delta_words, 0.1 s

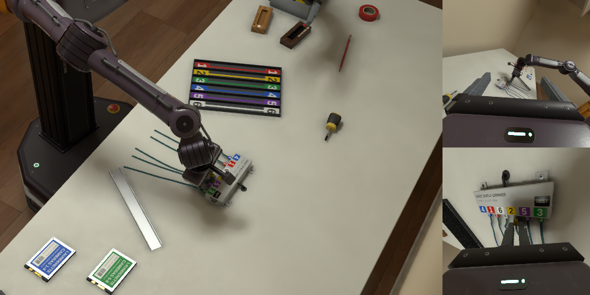R 66 1486 1168, 18 89 42, -47 46 -75, 9. L 262 1212 1502, -32 7 -95, -87 -42 26, 110. Camera 2309, 5 76 64, 100 -7 0

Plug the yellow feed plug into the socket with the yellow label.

R right 1 down 3 tipaway 0 close 9 L tipaway 0
